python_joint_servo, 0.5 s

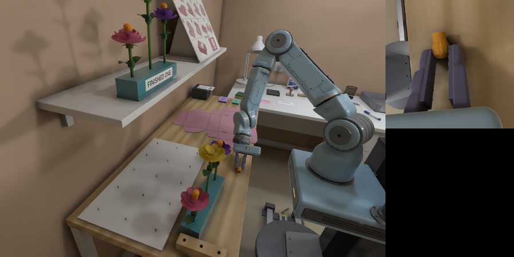R joints 39 52 38 135 43 22 22, 398 89 15, -6 70 -71, 100 8 -1, 15. Torso joints 481. Base. Camera 390 753 535, 25 -83 -50, -95 -32 6
arm.servo_j([0.677, 0.905, 0.671, 2.360, 0.752, 0.380, 0.384])
arm.gripper.move(0.015)
torso.move(0.481)
base.move(0.000, 0.000, 0.000)

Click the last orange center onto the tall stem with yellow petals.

arm.servo_j([0.673, 0.863, 0.670, 2.364, 0.742, 0.417, 0.397])
arm.gripper.move(0.009)
